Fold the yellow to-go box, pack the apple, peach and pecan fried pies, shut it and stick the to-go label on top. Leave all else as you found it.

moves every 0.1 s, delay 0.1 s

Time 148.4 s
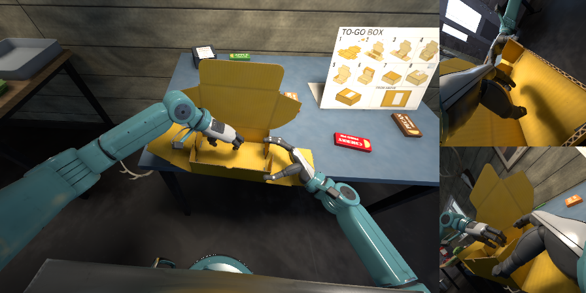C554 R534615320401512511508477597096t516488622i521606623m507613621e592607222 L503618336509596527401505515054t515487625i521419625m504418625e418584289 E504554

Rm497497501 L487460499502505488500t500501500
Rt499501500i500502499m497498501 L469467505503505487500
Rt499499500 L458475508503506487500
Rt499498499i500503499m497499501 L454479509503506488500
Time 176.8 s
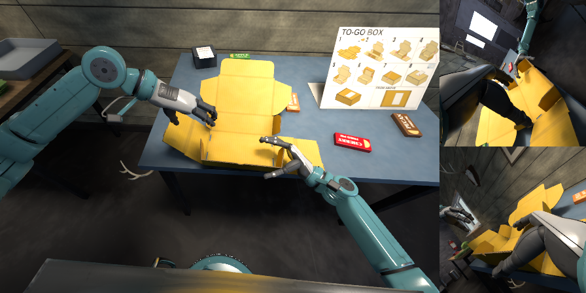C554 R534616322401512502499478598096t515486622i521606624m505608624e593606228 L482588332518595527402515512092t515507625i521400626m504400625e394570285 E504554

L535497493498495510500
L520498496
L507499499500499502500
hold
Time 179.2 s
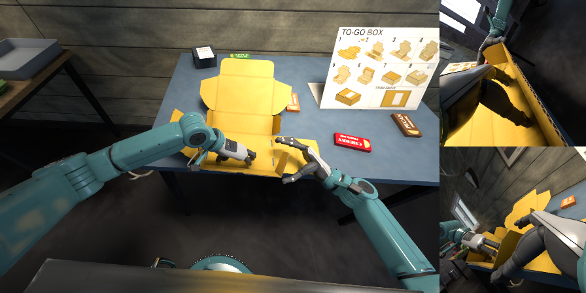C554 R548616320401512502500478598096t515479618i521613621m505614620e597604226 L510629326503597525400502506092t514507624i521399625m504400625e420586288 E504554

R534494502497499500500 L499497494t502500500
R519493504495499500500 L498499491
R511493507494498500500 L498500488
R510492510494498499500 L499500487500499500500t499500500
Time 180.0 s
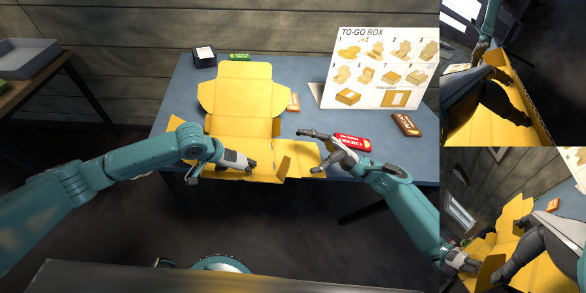C554 R564611326401512497496493600096t515479618i521614621m505615620e608595233 L509628316503597525400503504092t514506624i521399625m504400625e417588285 E504554

R498497517494498499500 L500500484499498500500t501500500
R496497518494498500500 L500500486
R495498518494499500500 L500501490500499500500i501501500
R495499517494499499500 Lt501498500i501503500m500502500
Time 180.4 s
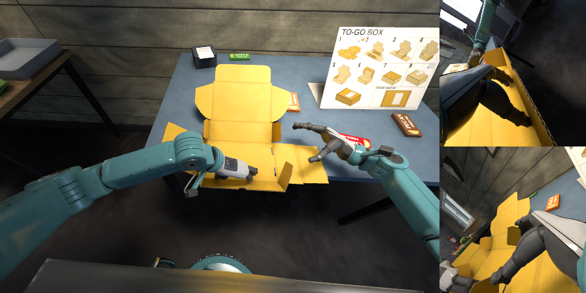C554 R563609333401512493493502600096t515479618i521614621m505615620e609593241 L509628310503597524400503501091t515506624i521399625m504400625e416591282 E504554

R495499515494499499500 L500499503t501493501i500503501
R495499515494499500500 L500496512t501482502i500511502m500506500
R496499514494499499500 L501494524501501500500t501469501i499519502m500510500
R496499513494499499500 L501494533501502499500t501463497i499524500m500513499
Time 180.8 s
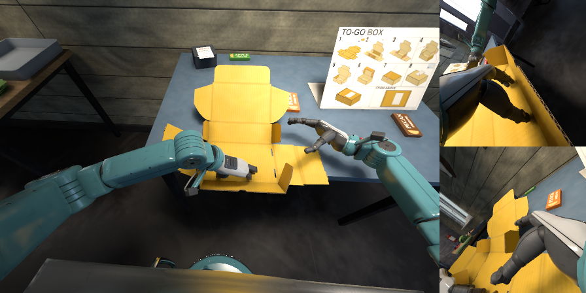C554 R561609340401512490491511599096t515479618i521614621m505615620e607591249 L509627312503597525400502501074t516495626i521407627m504404625e416590283 E504554

R496499512494499499500 L499497539501503499500t499510498i500492498m500501500
R496500511494499500500 L497500540502503499500t499517499i501489498m500502500
R497499510494499500500 L495502535502503499500t499515499i501494498m500505500
R497500508494499499500 L495505527502503499500t500501499i501507499m500505500
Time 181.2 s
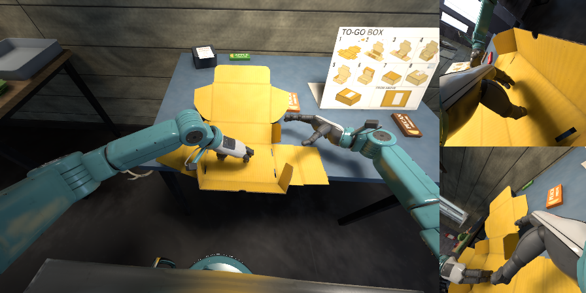C554 R559609345402512487490520598096t515479618i521614621m505615620e606589255 L509627328505596526400504505066t515491625i521409626m504411625e418586288 E504554

R499499505496499499500 L497512515i500503500m500505500
R500500502 L499516505t500498500i500501500m500501500
L499514500t501484499i499508500m500505500
Lt502473497i499516499m500508499
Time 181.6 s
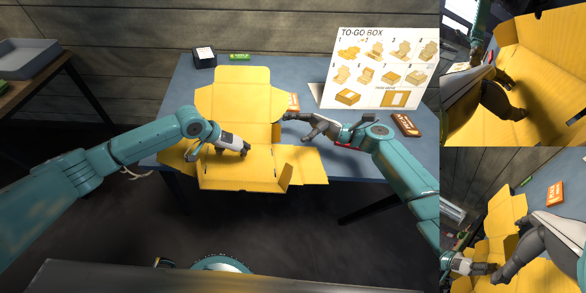C554 R559608347402512485489524596096t515479618i521614621m505615620e605588260 L508629335506596528400504507060t514491624i521414626m504416625e420585290 E504554

Lt503472496i500516499
Lt503481498i500513499m500505499
L496513500t502501500i501507499m501500500
Lt500521503i501496500m500495501
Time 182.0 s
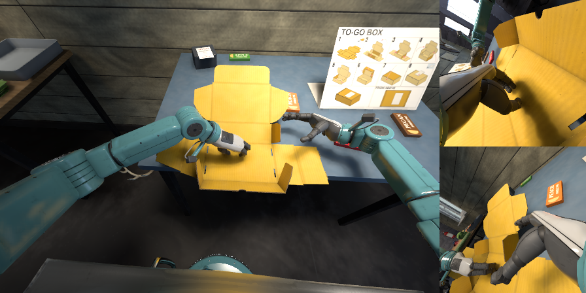C554 R559609347402512485489524596096t515479618i521614621m505615620e605588259 L509629334508596528401506508027t516466621i520423625m504424624e420585290 E504554

Lt499525503i502493501m500493501
Lt500528503i502493501
Lt501529502i502492501
Lt502528501
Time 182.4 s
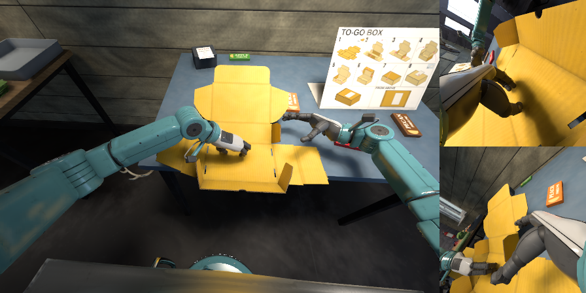C554 R559609347402512486489524596096t515479618i521614621m505615620e605588259 L509629335508595529400506508043t513477623i521420625m504418625e420585290 E504554

Lt503527500i501494500
Lt505524500
R490502503
R477503504500499500500 Lt508513499i500496500
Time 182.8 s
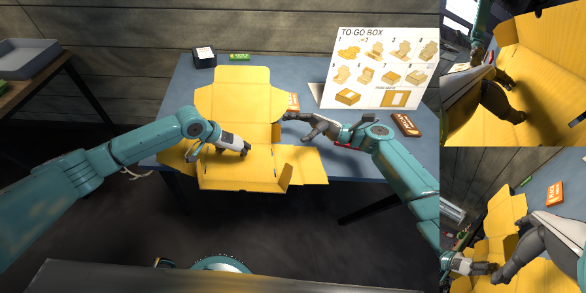C554 R558609347402512486489524596096t515479618i521614621m505615620e605588259 L509629335507595529400505508064t511496624i522417625m504417625e420585290 E504554

R472505502e494504502 Lt509507500
R475506497500499500500e497504498 Lt509501500i500497500
R485501491500498500500 Lt510499500
R494494487500497500500 Lt510497500i500498500
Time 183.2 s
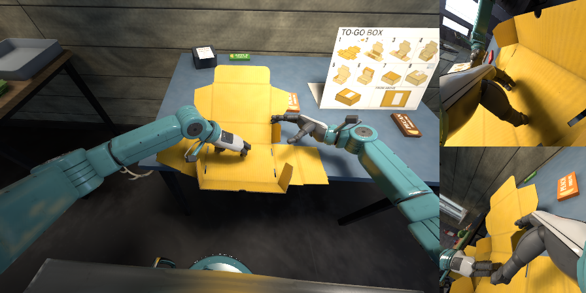C554 R548610346402512484487524596096t515479618i521614621m505615620e603589260 L508629335507595529400505508069t512501624i521416625m504417625e420585290 E504554

R500490484501496501500 Lt511494501
R502492483502494501500 Lt511492501i500500501
R503495482504493501500 Lt511491501i500501501
R502498481505493501500m499500500 Lt512489501i500502501
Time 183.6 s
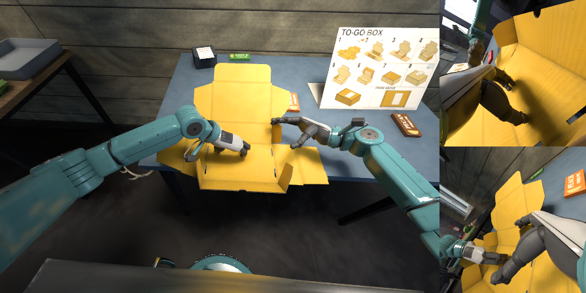C554 R548607338403512477480521596096t515479618i521614621m505615620e606589255 L508629335507595529400504509068t512499624i522414625m504417625e420585290 E504554

R502500481506493502500 Lt512487500
R503503481506493502500 Lt512486500i499504500
R503507480508493503500m499499501 Lt513484500
R502511479512493504500m498498501 Lt513483500i499506500
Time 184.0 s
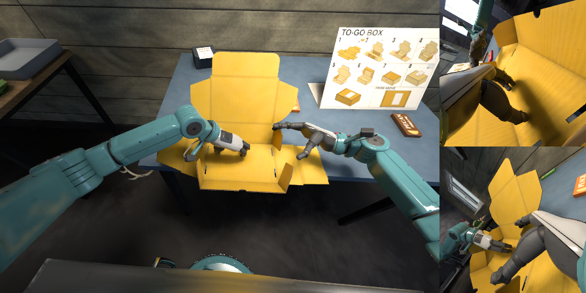C554 R549607330406513469471511595096t515479618i521614621m505617619e608590251 L508629335506595529400504509066t513497624i522414626m504417625e420584290 E504554

R501514481514495505500 Lt512482500
R501516486515497506500 Lt512481500i499507500
R500515490512499505500m498497501 Lt512479499
R499513494506500503500 Lt512479499i500508500
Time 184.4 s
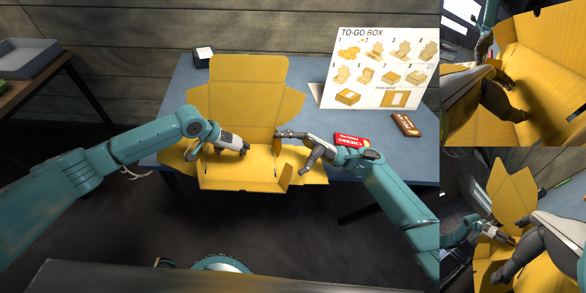C554 R550612322407512467465488593096t515479618i521614621m505617620e604595247 L508629335505595529400503508064t514495624i520416626m504417625e420584290 E504554

R500511497502500501500m497497501 Lt512479499
R500510500 Lt512479499
R500509501m496497501 Lt512479499i501506500
Rm495497501 Lt512479499
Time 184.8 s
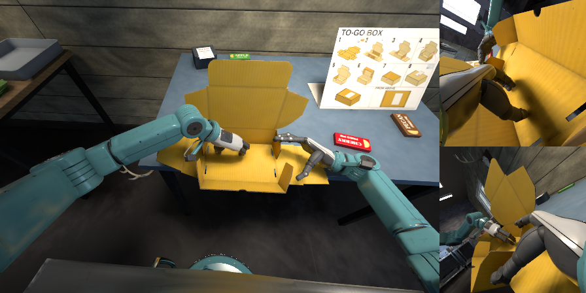C554 R550614321406512467466482592096t515479618i521614621m507616620e601598246 L508629335505595529400503508059t515492624i520418626m504417625e420584291 E504554

Lt511479498
Lt511479498
Rm493498501 Lt511479498i501504499
L501512497
R501506500m492499501 L501510497
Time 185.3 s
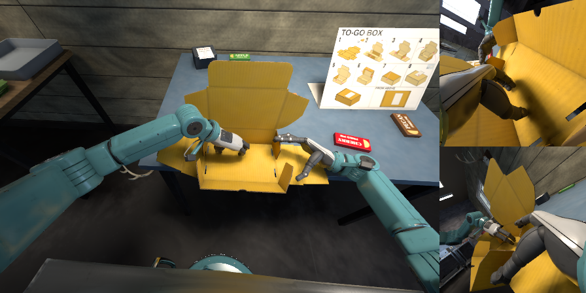C554 R550615321406513467465481592096t515479618i521614621m508615620e601598247 L507629335505595529400502508056t516490624i521420625m504417625e420584291 E504554

L502502497i501500500
Rm491499500 L503496497t510482498i501499500
L502496498t506490498i500496500
Rm490499499 Lt496506501i499496501
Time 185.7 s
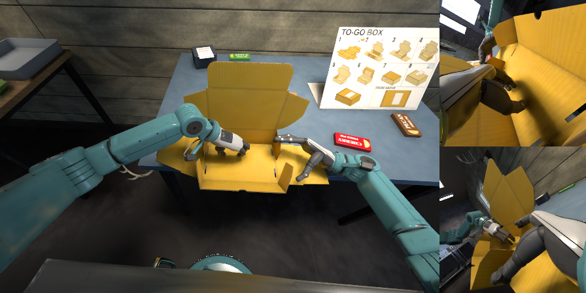C554 R550614320406512467465481592096t515479618i521614621m507615621e601598246 L507628334505596528400503508038t524473623i522422625m504417625e420584290 E504554

Rm490499499 Lt491515502
R500501501500500500500m490499499 L500501501500500500500t491516501
Rm490499500 Lt494511500
R500502501m492500500 Lt497506500
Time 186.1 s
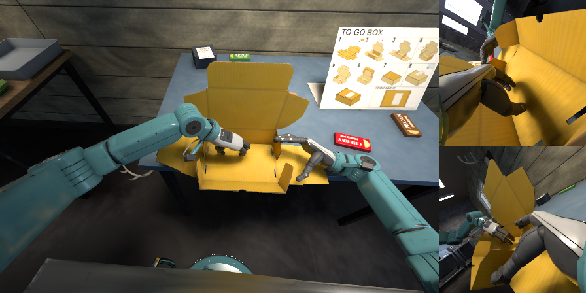C554 R550614320406513467465479591096t515479618i521614621m504614620e601598246 L508627334506596528400504508050t518483624i521418626m504417625e419584290 E504554

hold
hold
R500510501493500499500m495499500 L501497501
R500514500490500498500m496499500 L502491500499499500500
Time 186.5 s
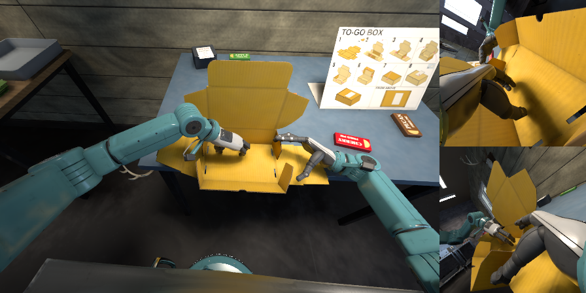C554 R550613320406513467465478591096t515479618i521614621m501615620e601598246 L508627334506596528400504508056t515489624i521418626m504417625e419584290 E504554

R500514500m495499500 L504477492
L507466481
L510466468499500500500
L513473459
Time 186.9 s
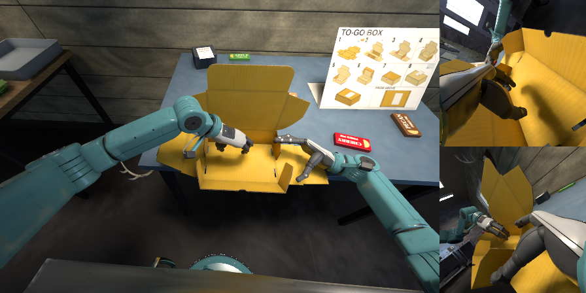C554 R550615320407512467465482592096t515479618i521614621m508614620e601598246 L509618330506596527400504507056t515489624i521418626m504417625e419582292 E504554

L514485452497500499500
Rm489501500 L514495448495500499500
Rm488501500 L514499446495500498500
L515501448495500498500
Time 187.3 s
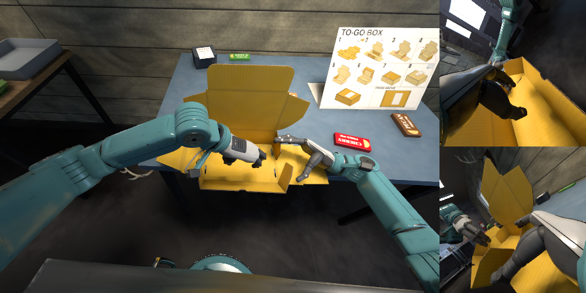C554 R550615320407512467465481592096t515479618i521614621m508614620e601598246 L515610310507597524400505506056t515489624i521418626m504417625e421584291 E504554

Rm487500499 L514513455495500499500
Rm486500499 L513525465495500499500
L510533481
Rm485501499 L507532497
